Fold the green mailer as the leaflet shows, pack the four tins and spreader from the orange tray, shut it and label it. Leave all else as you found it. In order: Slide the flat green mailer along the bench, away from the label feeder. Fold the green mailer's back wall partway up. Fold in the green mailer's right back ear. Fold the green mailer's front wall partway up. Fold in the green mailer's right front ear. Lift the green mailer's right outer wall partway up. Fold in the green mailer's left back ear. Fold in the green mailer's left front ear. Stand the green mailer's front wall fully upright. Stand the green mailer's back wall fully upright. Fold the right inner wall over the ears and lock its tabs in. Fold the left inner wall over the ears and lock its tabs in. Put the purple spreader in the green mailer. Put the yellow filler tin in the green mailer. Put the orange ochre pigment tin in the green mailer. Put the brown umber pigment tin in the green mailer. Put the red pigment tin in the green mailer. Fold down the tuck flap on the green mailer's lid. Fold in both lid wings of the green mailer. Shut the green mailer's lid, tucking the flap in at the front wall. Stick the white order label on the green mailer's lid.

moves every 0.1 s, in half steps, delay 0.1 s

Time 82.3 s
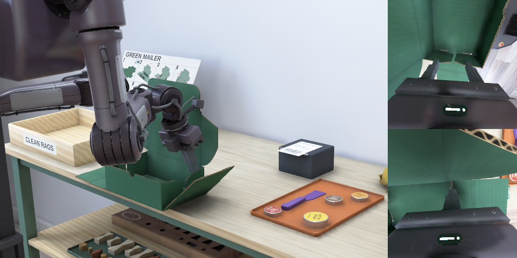C516 R495640648529594519571492430000e458590556 L446640680502599512430510429067e359590646

R506500503501500499500
R518466504511500492500
R534426509524500485500
R545412520527498482500
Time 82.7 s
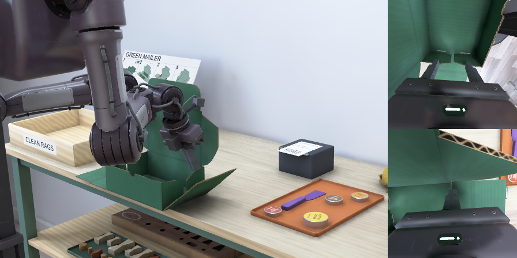C516 R497637648532592522571492430000e458590554 L446641680496600507430502429067e365590644

R544422525526498483500
R501466499517500492500
R450512465507500499500
R427530445506500500500
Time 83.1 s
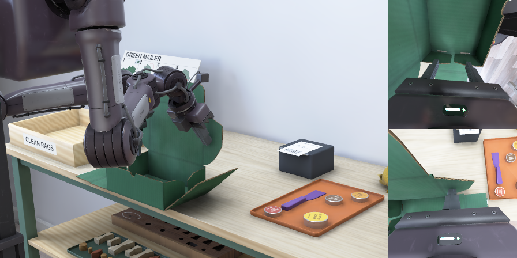C516 R503622650540583538571498430000e455589549 L447640681497600507430502429066e365590644

R424528440507500499500
R431522436510500496500
R437516430511500494516
R439512429511500492500
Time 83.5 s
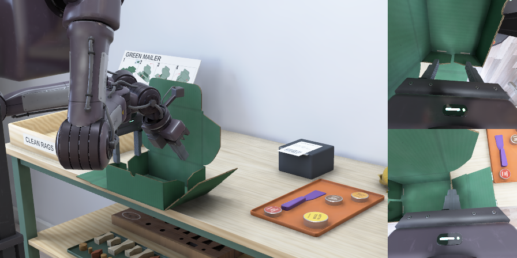C516 R487628637541580543571501430000e445583531 L447641681497600507430503429066e365590644

R443512430513500490520
R460518427514500492500
R484524426517500492500
R519530431517502492500
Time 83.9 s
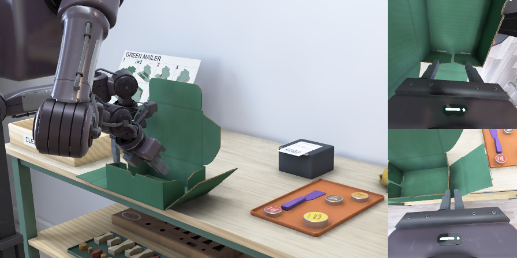C516 R475631621546573550571503430016e443569511 L447641681497600507430503429066e365590644

R547536437517502492500
R562538440518502493500
R559534446517500495500
R536520468510500496500
